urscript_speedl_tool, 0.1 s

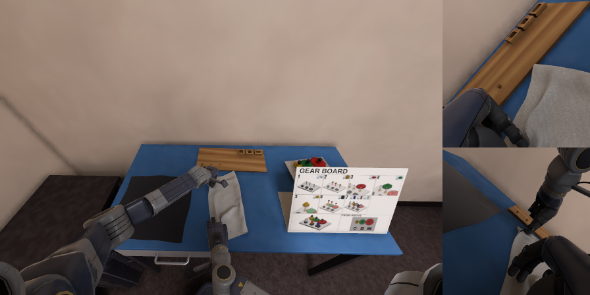R -37 754 239, -6 93 37, -15 -38 91, 30, tips 15 25 124, 24 70 125, 7 70 125, -10 40 66, -22 39 60. L -41 747 473, 0 100 1, -33 1 -94, 0, tips 17 -31 124, 18 -42 122, 6 -45 63, -10 -43 56, -22 -42 51. Base. Head 0 46. Camera 1618, 0 72 70, 100 0 0

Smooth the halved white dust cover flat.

speedl(in_tool([0.000, 0.000, 0.000, 0.00, 0.00, 0.00]), a=5) # right
rq_move(157) # right
set_thumb([0.001, -0.012, 0.002]) # right
set_index([0.000, 0.000, 0.000]) # right
set_middle([0.000, 0.000, 0.000]) # right
set_ring([0.000, 0.000, 0.000]) # right
set_little([0.000, 0.000, 0.000]) # right
speedl(in_tool([0.000, 0.001, 0.003, 0.00, 0.00, 0.00]), a=5) # left
rq_move(254) # left
set_thumb([0.000, 0.000, 0.000]) # left
set_index([0.000, 0.000, 0.000]) # left
set_middle([0.000, 0.000, 0.000]) # left
set_ring([0.000, 0.000, 0.000]) # left
set_little([0.000, 0.000, 0.000]) # left
set_base([0.000, 0.000, 0.00])
set_head([0.00, 0.00])
